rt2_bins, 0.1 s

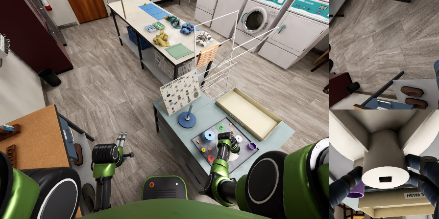R 367 -524 82, 26 -39 -88, 83 56 0, 48, tips 0 -32 145, 12 33 146, -12 32 146. L 317 224 328, 64 -1 -77, -77 1 -64, 126, tips 0 75 145, 12 -74 147, -12 -74 147. Base. Camera 101 -3 1050, 54 -1 -84, -3 -100 0

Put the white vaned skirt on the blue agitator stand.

0 129 128 136 129 128 130 188 128 128 128 128 128 128 128 128 128 128 128 128 128 128 128 0 128 128 128 128 128 128 128 128 128 128 128 128
